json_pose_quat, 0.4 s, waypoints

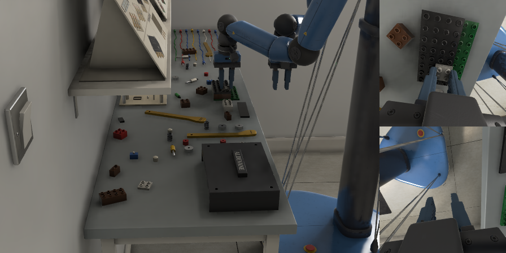R 190 -69 840, 0 0 -100, 100 0 0, 31. L 384 -114 832, 0 0 -100, -100 0 0, 24. Base. Camera 587 1693 1505, -3 -91 -42, -100 4 -1
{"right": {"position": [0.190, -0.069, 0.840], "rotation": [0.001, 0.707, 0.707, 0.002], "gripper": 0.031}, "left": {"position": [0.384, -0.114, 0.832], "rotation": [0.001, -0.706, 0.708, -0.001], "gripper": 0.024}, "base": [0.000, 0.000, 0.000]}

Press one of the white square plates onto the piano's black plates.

{"right": {"position": [0.190, -0.068, 0.840]}, "left": {"position": [0.384, -0.112, 0.833], "rotation": [0.001, -0.706, 0.708, 0.001], "gripper": 0.039}}
